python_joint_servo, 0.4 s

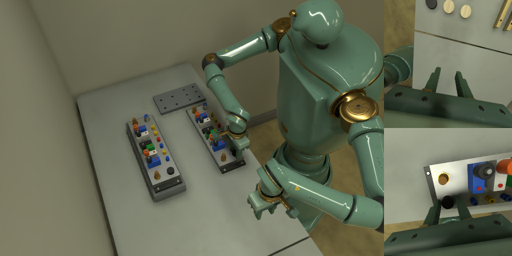R joints 84 8 -96 102 106 -103 116, 381 30 848, 0 0 -100, 19 -98 0, 36. L joints 78 73 -61 116 131 -125 1, 424 367 982, 0 0 -100, 99 11 0, 36. Torso joints 292. Camera 722 759 1920, -15 -64 -75, -96 28 -5
right.servo_j([1.464, 0.147, -1.667, 1.784, 1.846, -1.804, 2.031])
right.gripper.move(0.036)
left.servo_j([1.357, 1.270, -1.068, 2.022, 2.295, -2.176, 0.025])
left.gripper.move(0.036)
torso.move(0.292)

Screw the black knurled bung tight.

right.servo_j([1.400, 0.154, -1.602, 1.788, 1.839, -1.894, 1.240])
